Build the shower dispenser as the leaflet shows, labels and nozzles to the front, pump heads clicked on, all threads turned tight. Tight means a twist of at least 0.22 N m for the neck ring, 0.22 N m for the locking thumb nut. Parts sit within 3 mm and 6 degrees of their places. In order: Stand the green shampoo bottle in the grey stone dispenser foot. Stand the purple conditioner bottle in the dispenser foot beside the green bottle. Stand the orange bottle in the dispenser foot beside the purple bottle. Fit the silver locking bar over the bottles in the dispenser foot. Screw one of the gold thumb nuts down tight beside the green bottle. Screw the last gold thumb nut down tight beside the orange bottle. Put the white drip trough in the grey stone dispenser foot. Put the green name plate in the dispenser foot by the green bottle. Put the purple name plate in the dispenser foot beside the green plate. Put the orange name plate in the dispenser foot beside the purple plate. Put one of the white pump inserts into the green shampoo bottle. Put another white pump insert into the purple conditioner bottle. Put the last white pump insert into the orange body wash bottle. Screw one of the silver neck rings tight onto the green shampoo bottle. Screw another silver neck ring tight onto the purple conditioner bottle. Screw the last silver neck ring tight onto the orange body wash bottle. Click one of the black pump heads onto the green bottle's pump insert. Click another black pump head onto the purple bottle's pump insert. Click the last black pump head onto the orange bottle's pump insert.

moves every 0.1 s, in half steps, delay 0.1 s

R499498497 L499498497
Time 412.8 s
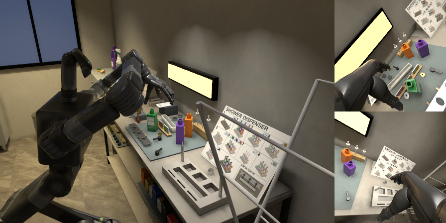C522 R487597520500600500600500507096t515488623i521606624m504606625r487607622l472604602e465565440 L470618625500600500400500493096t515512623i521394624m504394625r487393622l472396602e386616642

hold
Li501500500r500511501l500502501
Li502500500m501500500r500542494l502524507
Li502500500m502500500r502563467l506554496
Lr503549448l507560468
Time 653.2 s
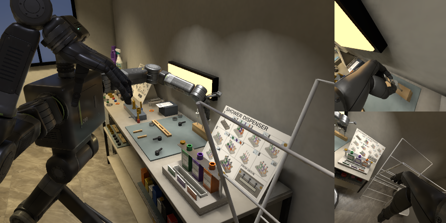C522 R461548386500600500597500525096t515488623i521606624m504606625r487607622l472604602e409565352 L555645585519598505480509402008t515470625i516438626m506456575r490460566l479461559e475583598

Lt499494500i500505500
Li500505500
Lt500495500i501506500
Lt501495500i501506500
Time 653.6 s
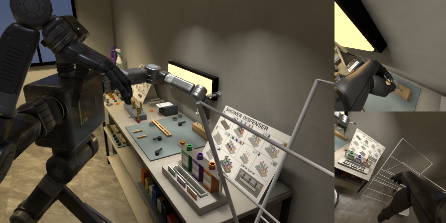C522 R461548386500600500597500525096t515488623i521606624m504606625r487607622l472604602e409565352 L555645585519598505480509402000t515464625i516443626m506456575r490460566l479461559e475583598

Lt500499499i500503499
Lt501495498i501506498m500500499
Lt501490496i502509496m500500497r500500497l500500498
L498496500t501487496i502511496
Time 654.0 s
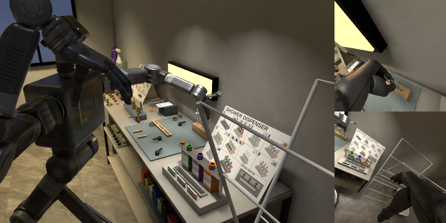C522 R461548386500600500597500525096t515488623i521606624m504606625r487607622l472604602e409565352 L555645585519598505480509402000t515463624i516445626m506456573r490460565l479461559e475583598

L498478500m500500497r500500497l501500497
L498460502m500500497r500500497e496480506
L500446500m500500497l501499498
L498442500m500500497r500500497l500500498
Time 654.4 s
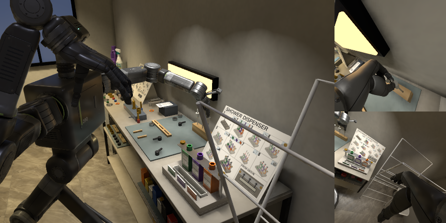C522 R461548386500600500597500525096t515488623i521606624m504606625r487607622l472604602e410565352 L555638585519598505480509402000t514462624i516445626m506456569r490460562l479460556e475580598

L498448500
L498458502m500500497r500499497l500500498
L500476500
L500490500t503489497m500500497r500499498l500499498
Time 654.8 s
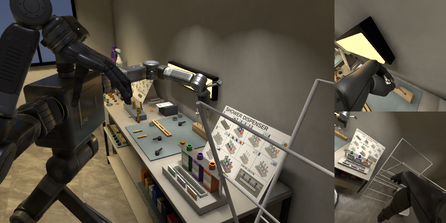C522 R461548386500600500597500525096t515488623i521606624m504606625r487607622l472604602e410565352 L555630585519598505480509402000t514462624i516445626m506456566r490460558l478460553e474577599

hold
Lm500499497r500499499
L496496498500502500500t502489496r500499499l500499499
L483492481500506502500
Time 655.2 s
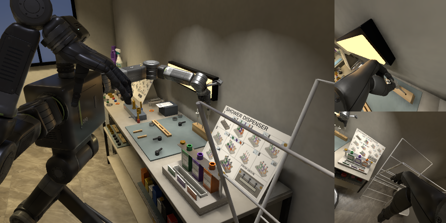C522 R461548386500600500597500525096t515488623i521606624m504606625r487607622l472604602e410565352 L555630585519598505480509403000t515462624i516445626m506455563r490459557l478459552e474577599

L468484460500512502500
L453476436500520500500r500499499
L442470421500524500500e490486510
L438468413498526502500e492484508
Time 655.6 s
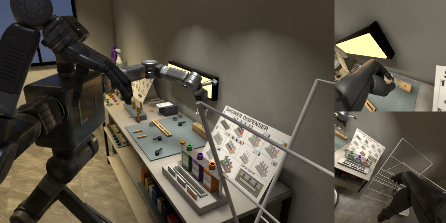C522 R461548386500600500597500525096t515488623i521606624m504606625r487607622l472604602e410565352 L546625573519598503467509406000t515462624i516445626m506455563r490458556l478459551e471576602

L440468411498526504500e500486500
L444468409500526504500e510490490
L446468405500528502500e517486483
L450468404498528502500e523484477
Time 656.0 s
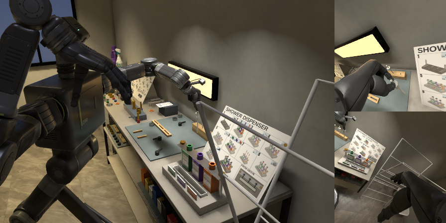C522 R461548386500600500597500525096t515488623i521606624m504606625r487607622l472604602e410566352 L534619553518598499449508414000t515462624i516445626m506455563r490458556l478459551e473573600

L455468402498528502500e530480467
L461470400498528502500e536482460
L469468398498526500500e536458450
L477470397498526500500e537442438
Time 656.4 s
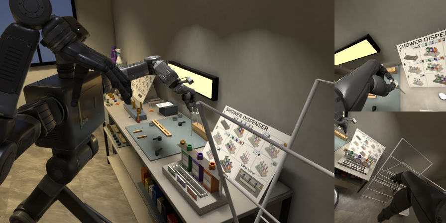C522 R461548386500600500597500525096t515488623i521606624m504606625r487607622l472604602e410565352 L525612532517598494433507426000t515462624i516445626m506455563r490458556l478459551e480567591

L483468395498526500500e533436431
L485470397498526500500e527440431
L487472401498526500500e525456433
L492482422498520498500
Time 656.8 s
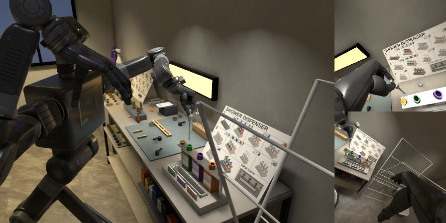C522 R461548386500600500597500525096t515488623i521606624m504606625r487607622l472604602e410565352 L522606509516598491420507440000t515462624i516445626m506455563r490458556l478459551e487555577

L494496448498514500500
L497502476
L498500494
hold
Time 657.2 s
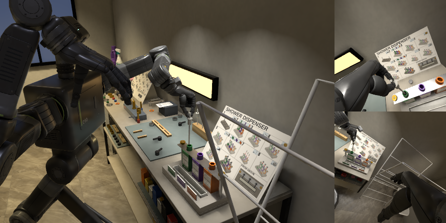C522 R461548386500600500597500525096t515488623i521606624m504606625r487607622l472604602e410565352 L521606501515598489417507445000t515462624i516445626m506455563r490458556l478459551e489555571

hold
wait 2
L500500504
L500500506
L500498506
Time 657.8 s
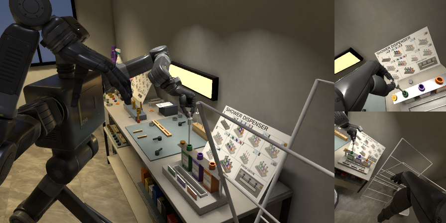C522 R461548386500600500597500525096t515488623i521606624m504606625r487607622l472604602e410565352 L521606502515598489417507445000t515462624i516445626m506455563r490458556l478459551e489555572

hold
hold
hold
L500508504502500498500
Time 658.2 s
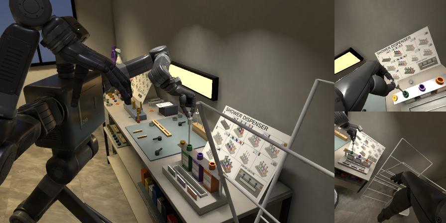C522 R461548386500600500597500525096t515488623i521606624m504606625r487607622l472604602e410565352 L521606502515598489417507445000t515462624i516445626m506455563r490458556l478459551e489555572

L500520504
L498534504
L498542502
L500548502
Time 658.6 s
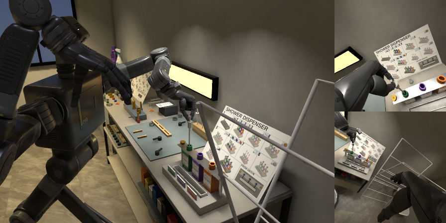C522 R461548386500600500597500525096t515488623i521606624m504606625r487607622l472604602e410565352 L521613502516598490417508445000t515462624i516445626m506455563r490458556l478459551e490558571

L500550502e506518496
L498548502
L498548504
L500548502
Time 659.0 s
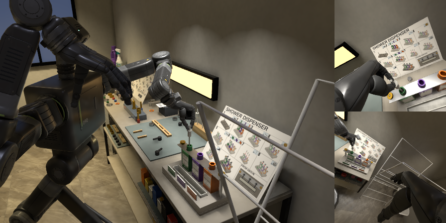C522 R461548386500600500597500525096t515488623i521606624m504606625r487607622l472604602e410566352 L521623502516598490417508445000t515462624i516445626m506455563r490458556l478459551e491563570

L500550502
L500548502
L500546502
L498546502e504520492
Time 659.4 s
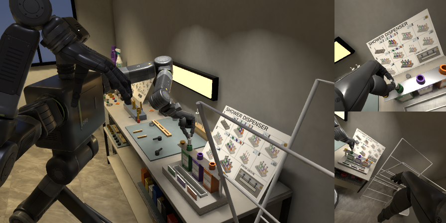C522 R461548386500600500597500525096t515488623i521606624m504606625r487607622l472604602e410566352 L522634502516598490417508445000t515462624i516445626m506455563r490458556l478459551e493569569

Re496496500 L498540502
L500522502
L498512504
hold
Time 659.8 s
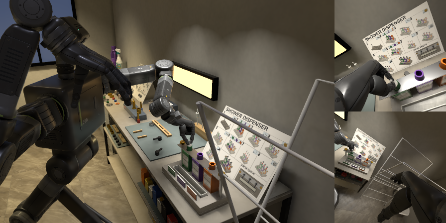C522 R461548386500600500597500525096t515488623i521606624m504606625r487607622l472604602e410565352 L521640502516598490417508445000t515462624i516444626m506455563r490458556l478459551e494573569

hold
Lt501492498i501509497r500499500
Lt500497499i500503499r500499500
Lt500501500i500499500r500501500
Lt500501500r500501500
Lt500502500i500498500
Li500498500
Lt500505500i499493500m500500502r500500501l500501501
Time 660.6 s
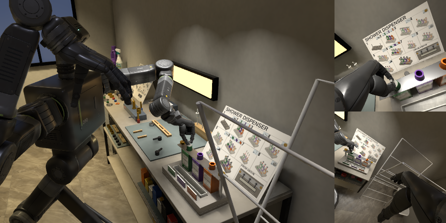C522 R461548386500600500597500525096t515488623i521606624m504606625r487607622l472604602e410565352 L521640502516598490417508445001t515465624i516442626m506455563r490458556l478459551e494573569

Lt500506500r500502503l500501504
L500498502t500504500m500501507r500501506l500501503
Lm500503506r500501504l501501505
Lm500501506l501501504
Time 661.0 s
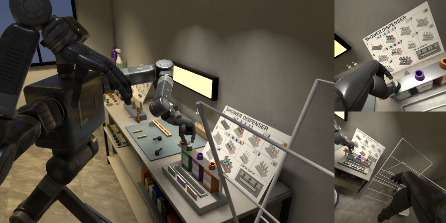C522 R461548386500600500597500525096t515488623i521606624m504606625r487607622l472604602e410565352 L521640502516598490417508445009t515470624i515436626m506456568r491460561l478460555e494573569

Lm500500505r500500502l501501504
L500494504l500500502
L500478510r500500502e496482508
L499462524500496500500r500500502l500500501e489472522
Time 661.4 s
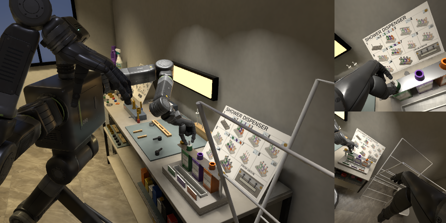C522 R461548386500600500597500525096t515488623i521606624m504606625r487607622l472604602e410565352 L521639503516598490417508445009t515470624i515436626m507457574r491460563l479461559e493571569

L499470560500486500500e478480545
Re502502500 L502488594500480500500r500500502
L503500612502476502500
L503502614502476502500e454504576
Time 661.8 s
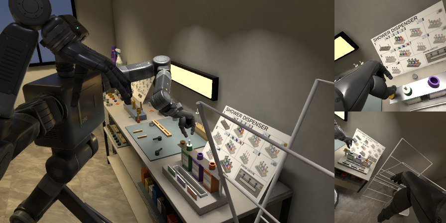C522 R461548386500600500597500525096t515488623i521606624m504606625r487607622l472604602e410566352 L522635517517598492423508437009t515470624i515436626m506457574r491460565l478461560e487570583

L507496612500476500500e447496574
L509500613500474500500i500501500
L515498611502474500500
L519500611502474500500
